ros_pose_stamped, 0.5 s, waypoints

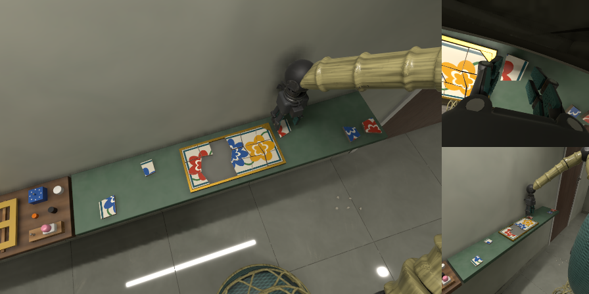R 671 -322 53, -1 0 -100, -12 -99 0, 58. Base. Camera 320 42 856, 39 -13 -91, -39 -92 -4
pose: {position: {x: 0.6709, y: -0.3224, z: 0.0529}, orientation: {x: -0.998, y: 0.060, z: 0.005, w: 0.001}}
gripper: {position: 0.0579}
base: {forward: 0.0000, left: 0.0000, turn_left: 0.000}

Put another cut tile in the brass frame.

pose: {position: {x: 0.6712, y: -0.3224, z: 0.0221}, orientation: {x: -0.998, y: 0.060, z: 0.000, w: -0.003}}
base: {forward: 0.0000, left: 0.0001, turn_left: 0.000}
